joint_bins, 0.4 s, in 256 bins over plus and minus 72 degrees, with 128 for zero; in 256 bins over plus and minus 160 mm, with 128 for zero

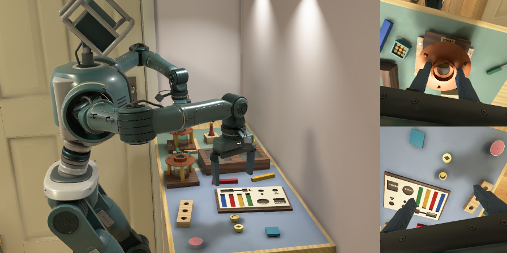R joints 117 67 -117 103 -80 86 97, 437 -359 1006, 0 1 -100, -90 -44 0, 110. L joints 104 64 -109 129 -89 82 64, 345 241 953, -1 0 -100, 1 100 0, 46. Torso joints 400. Base. Camera 182 -1576 1594, 10 94 -33, 99 -12 -3

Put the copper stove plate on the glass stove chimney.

128 128 128 128 128 128 128 255 128 128 128 128 128 128 128 133 128 128 128 128
